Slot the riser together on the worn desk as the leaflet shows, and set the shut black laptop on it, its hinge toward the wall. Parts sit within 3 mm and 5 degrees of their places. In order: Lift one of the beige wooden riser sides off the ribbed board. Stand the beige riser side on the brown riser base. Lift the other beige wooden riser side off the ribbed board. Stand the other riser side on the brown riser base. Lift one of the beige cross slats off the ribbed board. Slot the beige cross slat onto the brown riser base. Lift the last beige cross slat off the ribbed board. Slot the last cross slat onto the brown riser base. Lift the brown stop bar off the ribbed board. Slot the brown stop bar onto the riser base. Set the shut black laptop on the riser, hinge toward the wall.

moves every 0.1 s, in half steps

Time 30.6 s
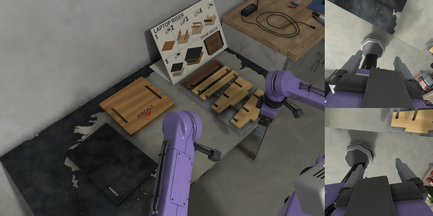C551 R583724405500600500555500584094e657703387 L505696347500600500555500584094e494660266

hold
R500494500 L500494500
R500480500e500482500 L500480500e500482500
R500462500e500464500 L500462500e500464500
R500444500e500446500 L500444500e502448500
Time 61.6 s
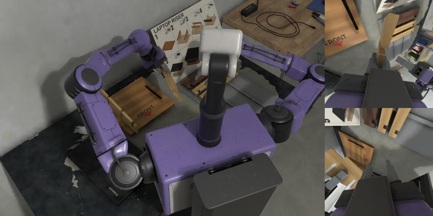C551 R534736476453588496583543464040e632700438 L495728480546589506584455529016e433659403

R575580576487536465500 L442572551489466537500
R575580576487536465500 L442576551489466537500
R575578574487536465500 L442574549487466537500
R573578574487536467500e476510520 L442574549487466537500
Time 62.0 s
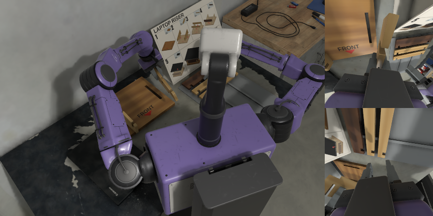C551 R546749489470595496580523444040e630701440 L485740489525597506584475548016e444661409

R573576572487536467500e468516525 L444574549487468537500
R568576568487534467500 L446574547489468537500
R562568561487530471500 L453572540491474531500
R548554548492524477500 L465566531494478525500
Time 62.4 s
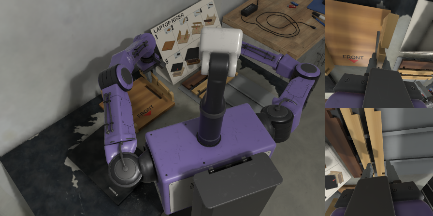C551 R557762500486599492570504429040e625704444 L477752496506600502578495563016e455671417

R533534531495516484500 L477556518495486516500
L489542509
R506506505 L494528503
hold
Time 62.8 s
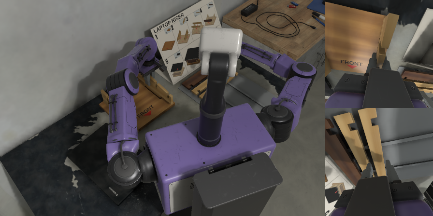C551 R560765503490599491566500425040e622704446 L475759498500600500575500567016e459679419

hold
hold
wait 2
L500504498
L500508500
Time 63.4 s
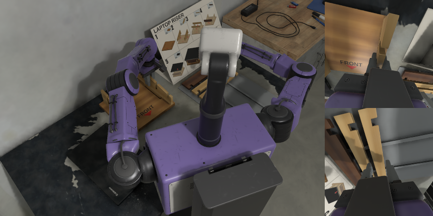C551 R560765503491599491566500425040e622704446 L475759498500600500575500566016e459679420

L500512500
L500512500
L500514500
L500514498
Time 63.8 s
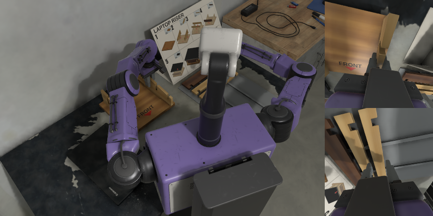C551 R560765503491599491567500425040e622704446 L475762498500600500575500566016e459681420

L500514500
L500514500
L500514500
L500514498
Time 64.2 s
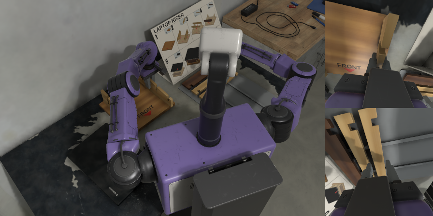C551 R560765503491599491567500425040e622704446 L475764498500600500575500566016e459682420

L500514498
L500512498
L500512500
hold
